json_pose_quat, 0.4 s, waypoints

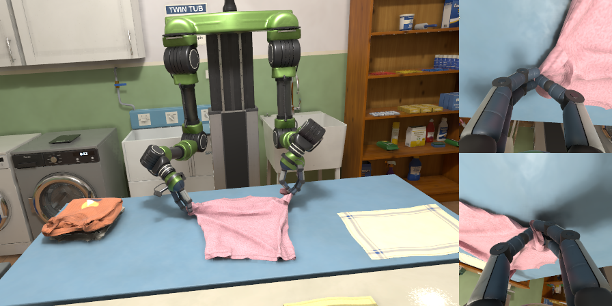R 421 -232 891, 5 37 -93, -82 -51 -25, 0, tips 0 -6 146, 12 5 147, -12 6 148. L 419 167 927, 0 0 -100, 0 -100 0, 0, tips 0 8 145, 12 -2 146, -12 -3 147. Base. Camera 1541 -138 1458, -95 6 -31, 8 99 -6
{"right": {"position": [0.421, -0.232, 0.891], "rotation": [0.179, -0.867, 0.461, 0.065], "gripper": 0.000, "thumb": [0.000, -0.006, 0.146], "index": [0.012, 0.005, 0.147], "middle": [-0.012, 0.006, 0.148]}, "left": {"position": [0.419, 0.167, 0.927], "rotation": [0.001, 1.000, 0.002, -0.001], "gripper": 0.000, "thumb": [0.000, 0.008, 0.145], "index": [0.012, -0.002, 0.146], "middle": [-0.012, -0.003, 0.147]}, "base": [0.000, 0.000, 0.000]}

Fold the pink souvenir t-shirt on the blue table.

{"right": {"position": [0.426, -0.230, 0.890], "rotation": [0.173, -0.875, 0.448, 0.058], "thumb": [0.000, 0.023, 0.128], "index": [0.012, -0.018, 0.135], "middle": [-0.012, -0.019, 0.134]}, "left": {"position": [0.421, 0.178, 0.922], "rotation": [0.000, 1.000, 0.002, -0.001], "gripper": 0.001, "thumb": [0.000, -0.017, 0.130], "index": [0.012, 0.016, 0.135], "middle": [-0.012, 0.018, 0.135]}}
